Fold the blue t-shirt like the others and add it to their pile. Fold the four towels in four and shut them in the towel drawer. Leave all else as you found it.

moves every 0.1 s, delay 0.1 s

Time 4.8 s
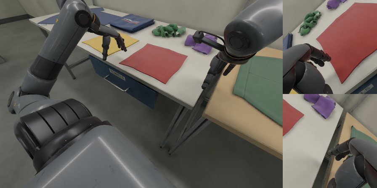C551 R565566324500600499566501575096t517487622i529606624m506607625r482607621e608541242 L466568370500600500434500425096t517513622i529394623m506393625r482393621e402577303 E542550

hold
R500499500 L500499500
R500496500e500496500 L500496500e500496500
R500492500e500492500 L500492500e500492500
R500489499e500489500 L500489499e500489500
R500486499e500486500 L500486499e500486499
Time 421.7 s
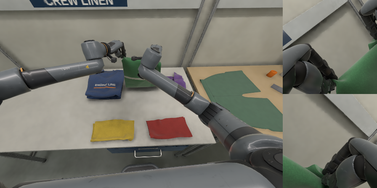C553 R519597392512589544524454586000t518537623i524551625m506554626r487548621e573597296 L474591390521589541459546421000t512460623i524449625m506444627r487452622e392552285 E495552

R502507476498500500500 L501507477
R501507477498500500500 L501507476498500501500
R501507477497500500500 L501507476498500501500
R501507477497500500500 L501507477498500502500
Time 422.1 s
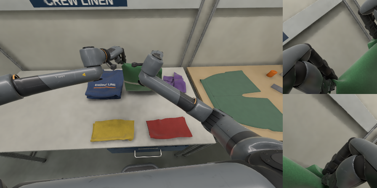C553 R519601381511590542524457587000t518537623i524551625m506553626r487548621e576601291 L474594380520590539459544420000t512460623i524449625m506444627r487452622e388553280 E495552

R502507478497500501500e507506490 L501508477497500502500
R502508478497500501500e507505491 L501508477496500501500
R502508478497500501500 L501508477496500501500
R501508477496501501500 L501508477497500502500e494493492
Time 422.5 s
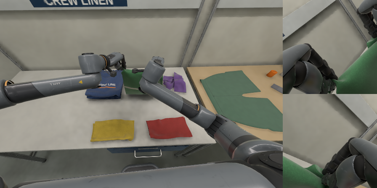C553 R519604371510592538524461589000t518537623i524551625m506553626r487548621e579604286 L475598369518592534458539418000t512460623i524449625m506444627r487452622e385552276 E495552

R501508477496501500500 L501508477497500502500e495494493
R501508478496500500500m500484492 L501508478497500502500
R502508479497500501500 L501508479497500502500
R502508480497500501500 L501508480497500502500
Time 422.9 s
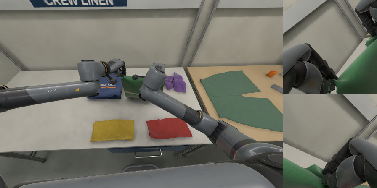C553 R520608361509594533525466591000t518537623i524551625m506553626r487548621e581607280 L475601360516594531457535417000t512460623i524449625m506444627r487452622e383551273 E495552

R501506483497500500500t505541477 L501506483497500501500
R501505488498500500500m500484491 L501505487498500501500
R500504492498500500500 L500503492498500501500
L500502496
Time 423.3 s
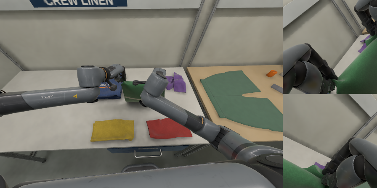C553 R520610356508595530525469592000t518537623i524551625m506553626r487548621e581609277 L476604354514595528456531416000t512460623i524449625m506444627r487452622e382551271 E495552

R500500499
hold
hold
hold
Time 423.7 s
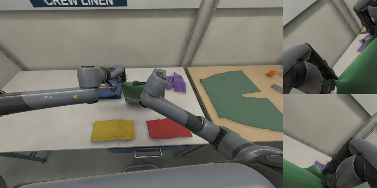C553 R520610355508595530525469592000t518537623i524551625m506553626r487548621e581609277 L476604353514595527456531416000t512460623i524449625m506444627r487452622e382551271 E495552

hold
hold
hold
R501500500
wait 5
R500502498 L499502498
R500505495499500500500 L499504495499500501500
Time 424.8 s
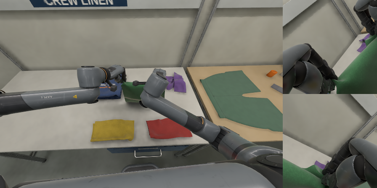C553 R520610355508595530525469592000t518537623i524551625m506553626r487548621e581609277 L476604353514595527456531416000t512460623i524449625m506444627r487452622e382551271 E495552

R501508492498500501500 L500507492
R501510491498500501500 L500510491498500501500
R501513490498500500500e505502492 L500513489497500501500
R501514489497500500500e505501492 L500514489497500502500
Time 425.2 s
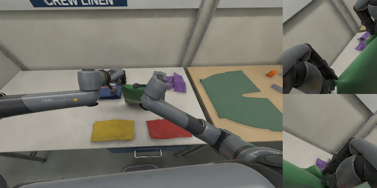C553 R520614352507596527526472592000t518536623i524551625m506553626r487548621e583611273 L476608350513596525455528415000t512460623i524449625m506444627r487452622e381553270 E495552

R501515490497500501500 L500515490498500502500
R500515491497500501500 L500515491498499502500
R500516492497500501500 L500516492497499501500
R500516494497500501500 L500515493497500501500
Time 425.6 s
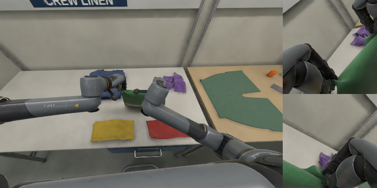C553 R520621347506597523526476594000t518536623i524551625m506553626r487548621e584612269 L476615345511597522455524414000t512460623i524449625m506444627r487452622e382556270 E495552

R501516495497500501500 L500516495497500502500
R501516495497500501500 L500517496497500502500
R501517496496500501500 L500516496497500502500e502501504
R501517497496500501500 L500516496497500502500e503501505
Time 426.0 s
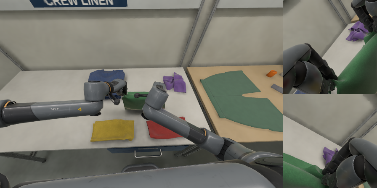C553 R521628345505598519526481595000t518536623i524551625m506553626r487548621e584613266 L476622343509598517455519413000t512460623i524449625m506444627r487452622e383558271 E495552

R501517497497500501500 L500517497497500502500e503505504
R500518498497500500500 L500518497497500502500
R500517498497500500500 L500516498497500502500
R501514499497500501500e502499498 L500514499497500501500
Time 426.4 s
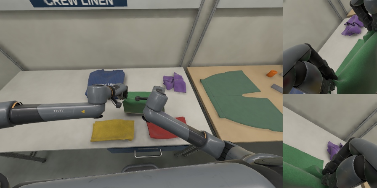C553 R521636344504599514526486595000t518536623i524551625m506553626r487548621e584614263 L476629342506599513454514412000t512460623i524449625m506444627r487452622e384561273 E495552

R501511500497500501500 L499511500498500501500
R501508500 L500508500499500501500
R500505500 L500504500499500501500
hold
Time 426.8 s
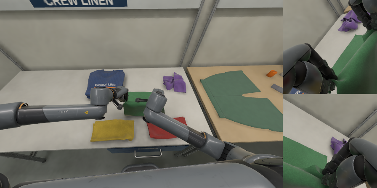C553 R521640343503599510527489596000t518536623i524551625m506553626r487548621e585614263 L476634341505599510454511412000t512460623i524449625m506444627r487452622e385562274 E495552

hold
hold
hold
L499500500
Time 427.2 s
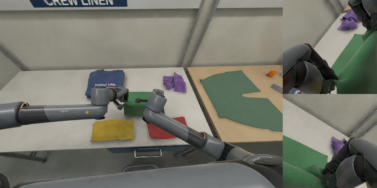C553 R521640343503599511527489596000t518536623i524551625m506553626r487548621e585614263 L476634341505599510454511412000t512460623i524449625m506444627r487452622e385562274 E495552

R501501503 L499501503
R501502505499501500500 L500502507
R501503509 L501503511
R502504512499501501500 L501504515499501500500
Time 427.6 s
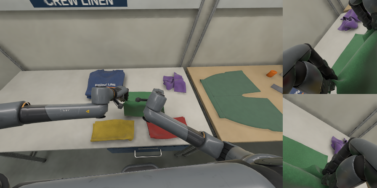C553 R521641345503599510528490596000t518536623i524551625m506553626r487548621e584614264 L476635344505599510454511412000t512460623i524449625m506444627r487452622e386563276 E495552

R502505514498502501500 L501506517
R503506514498502500500 L501507518499501501500
R502507515498502500500 L501507518499501501500
R502507515498503501500 L500507519499501501500
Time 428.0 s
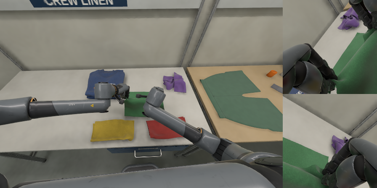C553 R521644351502600507530493595000t518536623i524551625m506553626r487548621e581614267 L477638352504600508452509413000t512460623i524449625m506444627r487452622e390563280 E495552

R502507514 L500508518499501501500
R502508514499502500500 L501508517
R502508514498503500500 L501509517500501500500
R501509514 L500510517500502500500e510501510
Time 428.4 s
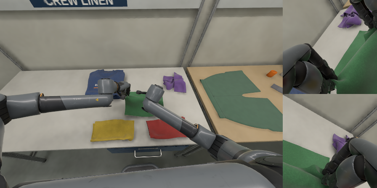C553 R522647357502600504534495594000t518536623i524551625m506553626r487548621e578614271 L477642359504600506451507413000t512460623i524449625m506444627r487452622e394565284 E495552

R501509514500502500500 L500511516500502500500e510502509
R502510513499503501500 L500511516501502500500e510504508
R502510513499503501500 L500512516
R502510513499503500500 L500512516501501500500
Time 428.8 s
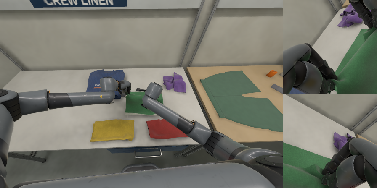C553 R522651363501600503537497593000t518536623i524551625m506553626r487548621e575613274 L477647366504600507448508415000t512460623i524449625m506444627r487452622e398566288 E495552

R502511513500503500500 L500512515501502500500
R501511513500503500500 L500513515
R501511512499503500500e495497509 L500513515501501500500
R501511512 L500514515501502500500
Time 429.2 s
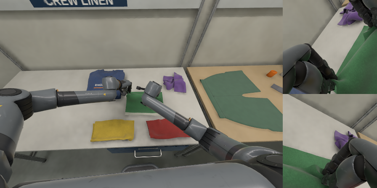C553 R522656369501600502542498591000t518536623i524551625m506553626r487548621e572612278 L478652373505600507446509416000t512460623i524449625m506444627r487452622e404569291 E495552

R502511511499502501500 L500514514501502500500
R502512511499503501500 L500513514501502500500
R501512511500504500500 L500513513501502499500
R501512511500503500500 L499514513501502499500
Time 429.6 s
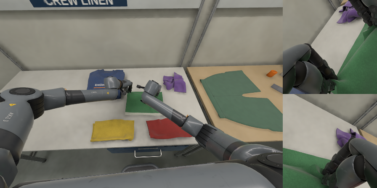C553 R523661374500600501545499589000t518537623i524551625m506553626r487548621e569611281 L478658379506600508444510418000t512460623i524449625m506444627r487452622e409571294 E495552

R501513511500503500500 L499515513501503500500
R502513510500503500500 L500515513501503500500
R502513509499503500500 L501516512501502499500
R501513509499503500500 L500515512502502499500
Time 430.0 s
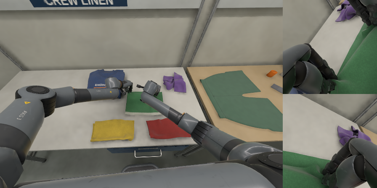C553 R523667378500600500549500587000t518537623i524551625m506553626r487548621e564610283 L479665384507599508441511420000t512460623i524449625m506444627r487452622e417573297 E495552

R501512508500503500500 L499514511502502500500
R501510506501503500500 L499513509502503500500
R501508505500503500500 L500510507
R502506503500502500500 L500506505501501500500
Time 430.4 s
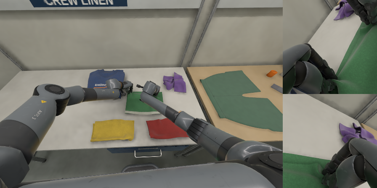C553 R523671381500600500553500585000t518537623i524551625m506553626r487548621e560609286 L479671387508599510438513423000t512460623i524449625m506444627r487452622e426574300 E495552

R502503502 L499503503
hold
hold
L500501500500500500500
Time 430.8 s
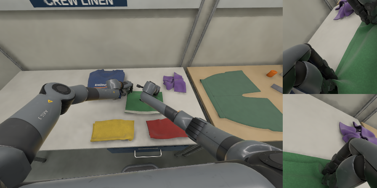C553 R523672382500600500553500585000t518537623i524551625m506553626r487548621e560609286 L479672388509599511437514423000t512460623i524449625m506444627r487452622e428574301 E495552

hold
L499500500
hold
R500501501 L498500501
R499501503 L497500502499499501500
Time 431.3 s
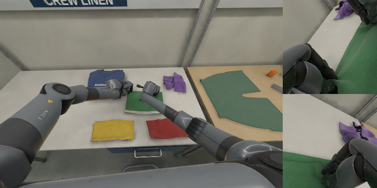C553 R523672382500600500553500585000t518537623i524551625m506553626r487548621e560609286 L479672388509599511437514423000t512460623i524449625m506444627r487452622e428574301 E495552

R498501503500501500500 L497500503499498501500
R499502503 L497500503499497501500
R500501502
hold
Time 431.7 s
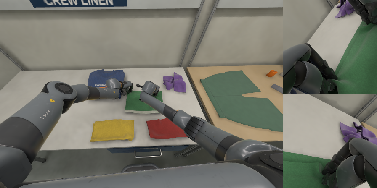C553 R522673383500600500554500584000t518537623i524551625m506553626r487548621e558608287 L478672389508599510439512421000t512460623i524449625m506444627r487452622e429573301 E495552

hold
hold
Rt504536481i498478489m500488493r500503501 Lt510466481i498522489m500514492r500497500
R501500501500500499500t501514494i500502500m500505498r499513502 Lt507489495i500502498m500499497r499488501
Rt499485501i502523501m500519500r497529501 L499499500500499500500t505518501i502479501m500482498r497470502
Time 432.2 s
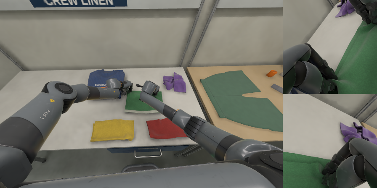C553 R522672383500600500554500584000t518537623i524553626m506555626r487552622e558608287 L478672389507599510440512421000t512460623i524448625m506442627r487448622e429573301 E495552

R501499501t499472501i503527500m500529499r497530499 Lt505529501i503472500m500476499r497471500
Rt499467500i502526498m500526498 L499499500500499501500t505531501i502476499m500479498
R500498501t500482499i502516498m500514499r499511499 Lt501517500i501485498m500489499r499492498
R501498500t500495499i501507499m500504500 L501499500499499500500t500504499i501494499m500497499
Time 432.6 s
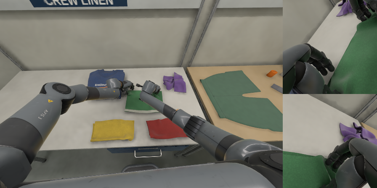C553 R523672384500600500554500584057t517509623i527581625m506584624r484582621e558608288 L477672389506599510441512420053t518489624i526421625m506418624r484420622e428574301 E495552

R501498500r500502500 L501499500t499499500i500498500m500501500
R501499501m500499500
L500499500500499501500
R500499501
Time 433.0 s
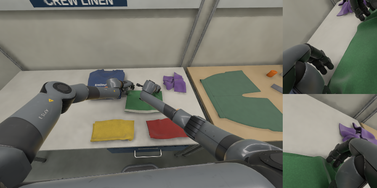C553 R523672384500600500554500584058t517509623i527584624m506584625r484584621e558608288 L477671389506599509442511420053t517488624i527419625m506419624r484419621e428573301 E495552

R500498500 L499499499500499500500
R501495501500499500500 L500496499499498500500
R501492502500498499500 L499493499499497500500
R502487503500496499500 L499487500500496500500
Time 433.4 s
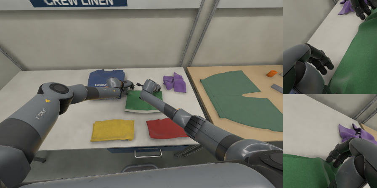C553 R524670384501600500553499585058t517509623i527584624m506584625r484584621e559608288 L477670389506600508444510418052t517488624i527419625m506419624r484419621e426573300 E495552

R502484503501495500500 L497485499500495500500
R503482502501494500500 L497482498499494500500
R505480502501493500500e516497501 L497481497499493501500
R507480501501492499500 L497481497500492500500
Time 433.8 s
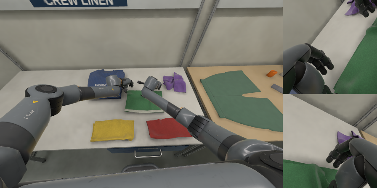C553 R525662386501600502545498589058t517509623i527584624m506584625r484584621e565607288 L476662389504600508452509413052t517488624i527419625m506419624r484419621e418573298 E495552

R508482500501491499500 L497482497501492500500
R509482499502491500500 L496483496501492500500
R511482499502490500500 L495484494501492499500e485496494
R512483498502489499500 L495484492501492499500e485496493
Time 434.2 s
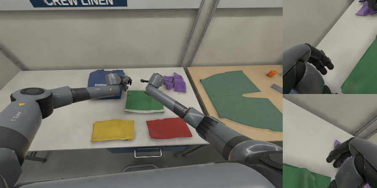C553 R529654386502600504531495595058t517509623i527584624m506584625r484584621e573606286 L473654387503599510463511408052t517488624i527419625m506419624r484419621e411572295 E495552

R513483497502490499500 L496484491501492500500
R515483497502490500500 L496484490501492500500
R516485496502489500500 L495485490501492499500
R516486496502490499500 L495487490501493499500
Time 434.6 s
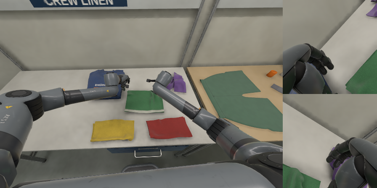C553 R535647384502600508515492599058t517509623i527584624m506584625r484584621e583605282 L471647383503599513475513404052t517488624i527419625m506419624r484419621e405572291 E495552

R515488496502492499500 L495490490501494500500
R512490497502494500500 L496491492501495500500
R509495497501495500500 L497494494500496500500
R504497498 L499497497500498500500
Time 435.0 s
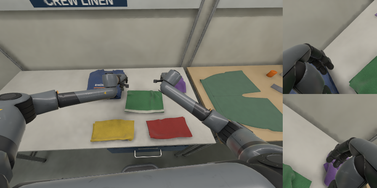C553 R540643383501599511505489599058t517509623i527584624m506584625r484584621e590603279 L469643380502599514483514402052t517488624i527419625m506419624r484419621e401572289 E495552

hold
R500500500
hold
hold
B500500494
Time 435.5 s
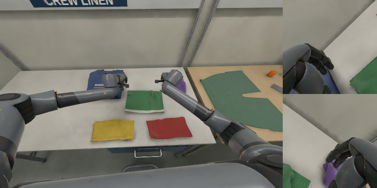C553 R541643383501599510504489599058t517509623i527584624m506584625r484584621e590603279 L469643380502599514484514402052t517488624i527419625m506419624r484419621e401572288 E495552

B501500483
B502500470
R502501500 L502500500 B503500458
R503501500 L503500500 B504500448
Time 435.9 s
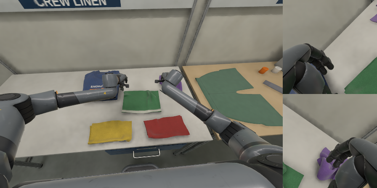C553 R541643383502599510504489599058t517509623i527584624m506584625r484584621e591603279 L470643380502599514484514402052t517488624i527419625m506419624r484419621e402572288 E495552

R503500500 L503500500 B504500440
B504500434
B505500429
B505500425
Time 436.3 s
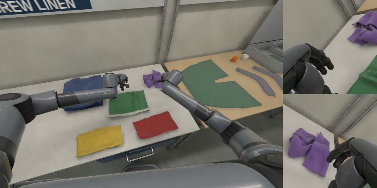C553 R541643383501599510504490599058t517509623i527584624m506584625r484584621e591603279 L470643380502599514484514402052t517488624i527419625m506419624r484419621e402572288 E495552

R501500500 L501500500 B505500423
B506500423
B506500424
B505500428
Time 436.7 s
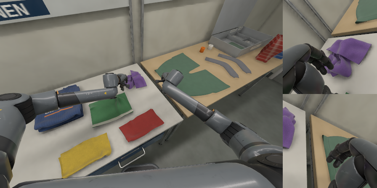C553 R541643383501599510504490599058t517509623i527584624m506584625r484584621e591603278 L470643380502599514484514402052t517488624i527419625m506419624r484419621e402572288 E495552

B504500435
R499499499 B504500443
B503500453
L498500500 B503500463
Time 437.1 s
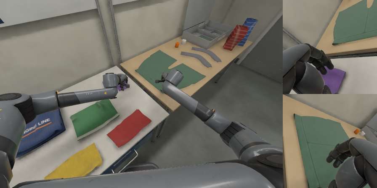C553 R541643383501599510504490599058t517509623i527584624m506584625r484584621e590603279 L470643380502599514484514402052t517488624i527419625m506419624r484419621e401572289 E495552

R498500500 B502500474
L498500500 B501500486
R497499500 L497500499 B503500496
B514500501
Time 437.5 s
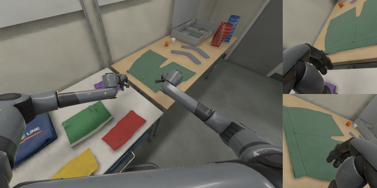C553 R540643383501599511504489599058t517509623i527584624m506584625r484584621e590603279 L469643380502599514484514402052t517488624i527419625m506419624r484419621e401572289 E495552

R499500500 L499500500 B528500501
B540500500
B547500500
B547500500
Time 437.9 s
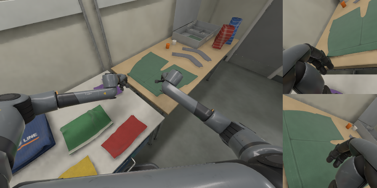C553 R541643383501599511504489599058t517509623i527584624m506584625r484584621e590603279 L469643380502599514484514402052t517488624i527419625m506419624r484419621e401572288 E495552

B541500500
B528500500
B513500501
B503500506
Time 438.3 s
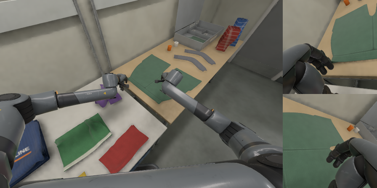C553 R541643382501600510504490599058t517509623i527584624m506584625r484584621e591603277 L469644379502599513484514402052t517488624i527419625m506419624r484419621e402571286 E495552

B500500516
B501500530
R498501502 L498501502 B503500543
R496502504 L496503503 B504500552
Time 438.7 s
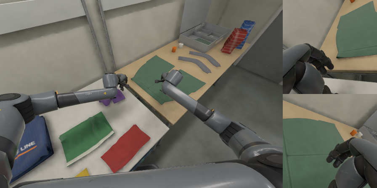C553 R540643383501599511504489599058t517509623i527584624m506584625r484584621e590603279 L469643380502599514484514402052t517488624i527419625m506419624r484419621e401572289 E495552

B504500560
B505500567
B505500572
R499499499 B505500575
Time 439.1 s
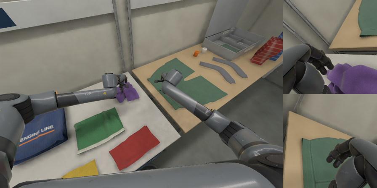C553 R540643383501599510504489599058t517509623i527584624m506584625r484584621e590603279 L469643380502599514484514402052t517488624i527419625m506419624r484419621e401572288 E495552

L499500500 B506500578
B506500578
B506500575
B505500570
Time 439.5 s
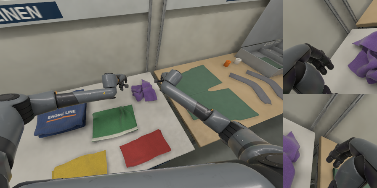C553 R540643383501599510504490599058t517509623i527584624m506584625r484584621e590603279 L469643379502599514484514402052t517488624i527419625m506419624r484419621e401571287 E495552

B504500563
B504500554
L502500500 B504500544
R502500500 B503500533
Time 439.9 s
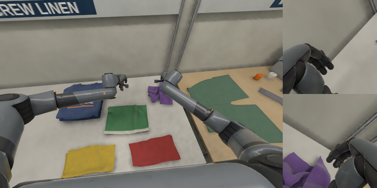C553 R540643383502599510504489599058t517509623i527584624m506584625r484584621e590603279 L469643380502599514484514402052t517488624i527419625m506419624r484419621e401572288 E495552

B502500521
R502500499 L502499499 B501500509
R502500499
L502499500
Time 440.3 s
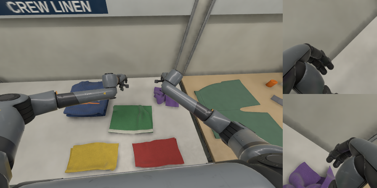C553 R540643383501599510504489599058t517509623i527584624m506584625r484584621e590603279 L469643380502599514484514402052t517488624i527419625m506419624r484419621e401572288 E495552

hold
R500500500
hold
hold
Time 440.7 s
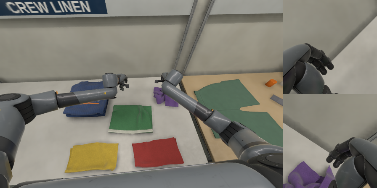C553 R541643383501599510504490599058t517509623i527584624m506584625r484584621e590603279 L469643380502599514484514402052t517488624i527419625m506419624r484419621e401572288 E495552

hold
hold
hold
R500499500e501502501 Le499501500
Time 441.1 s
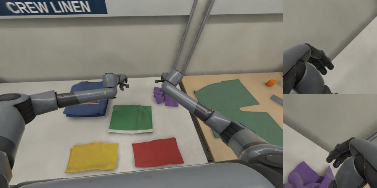C553 R541643383501599510504489599058t517509623i527584624m506584625r484584621e590603279 L469643380502599514484514402052t517488624i527419625m506419624r484419621e401572288 E495552

Re501505501 L500499500e498502500
Re501507502 Le498503500
Re502508502 Le497504500
Re502509503 Le497505500
